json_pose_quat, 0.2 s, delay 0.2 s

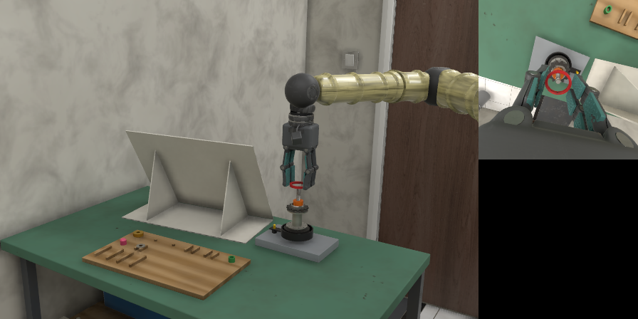R 504 -493 190, 0 0 -100, 88 -47 0, 44. Base. Camera 602 861 614, 4 -96 -27, -100 -4 0
{"arm": {"position": [0.504, -0.493, 0.190], "rotation": [0.001, -0.858, -0.513, -0.002], "gripper": 0.044}, "base": [0.000, 0.000, 0.000]}

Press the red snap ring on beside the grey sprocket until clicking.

{"arm": {"position": [0.505, -0.494, 0.145], "gripper": 0.038}, "base": [0.000, 0.000, 0.001]}
